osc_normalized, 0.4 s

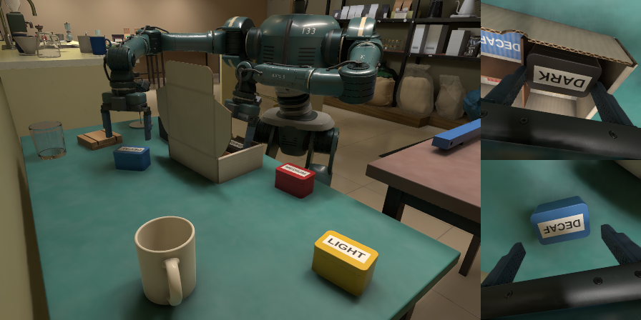R 519 -347 104, 7 2 -100, -29 96 0, 110. L 364 -75 76, 23 -10 -97, 38 93 0, 93. Base. Camera 1144 300 397, -83 -38 -40, -42 91 2

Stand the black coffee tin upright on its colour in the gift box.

[0.000, 0.000, 0.000, 0.000, 0.000, 0.000, -1.00, -0.002, 0.001, -0.048, 0.000, 0.000, 0.000, -0.58, 0.000, 0.000, 0.000]
